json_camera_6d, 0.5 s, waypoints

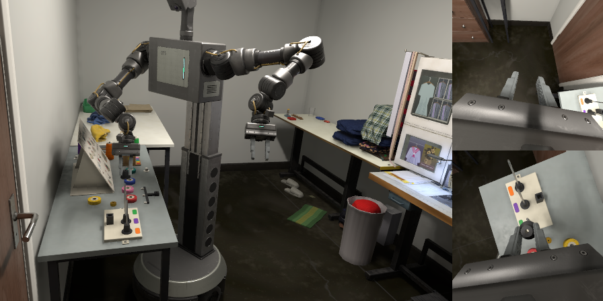R -413 91 1420, 1 99 -14, -97 -2 -23, 24. L 121 21 1234, -5 93 -37, -100 -7 -5, 38. Base. Camera 750, 9 -95 -31
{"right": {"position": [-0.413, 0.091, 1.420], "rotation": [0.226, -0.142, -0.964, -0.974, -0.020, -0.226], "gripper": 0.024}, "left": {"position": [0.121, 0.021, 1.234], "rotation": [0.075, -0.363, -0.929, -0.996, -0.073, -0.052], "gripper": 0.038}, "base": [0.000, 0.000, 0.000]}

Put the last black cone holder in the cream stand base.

{"right": {"position": [-0.410, 0.118, 1.403], "rotation": [0.227, -0.142, -0.964, -0.974, -0.020, -0.226], "gripper": 0.015}, "left": {"position": [0.121, 0.021, 1.235], "rotation": [0.072, -0.364, -0.929, -0.996, -0.075, -0.047], "gripper": 0.038}, "base": [0.000, 0.000, 0.000]}
